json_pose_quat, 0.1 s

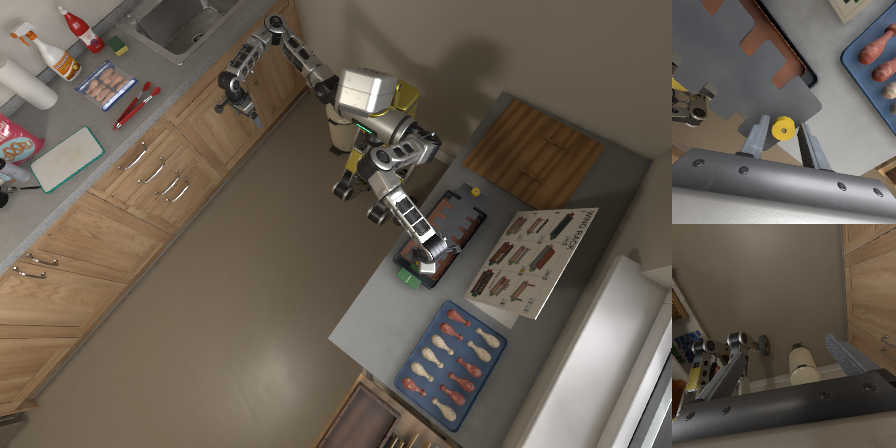R 308 -458 178, 0 0 -100, 0 -100 0, 110. L 377 447 165, 0 0 -100, 83 56 0, 40. Base. Camera 679 444 1281, -20 -27 -94, -63 77 -9
{"right": {"position": [0.308, -0.458, 0.178], "rotation": [0.001, 1.000, 0.000, 0.000], "gripper": 0.110}, "left": {"position": [0.377, 0.447, 0.165], "rotation": [0.000, -0.470, -0.882, 0.000], "gripper": 0.040}, "base": [0.000, 0.000, 0.000]}

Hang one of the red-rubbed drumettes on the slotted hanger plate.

{"left": {"position": [0.377, 0.447, 0.168], "rotation": [0.000, -0.471, -0.882, 0.000]}}
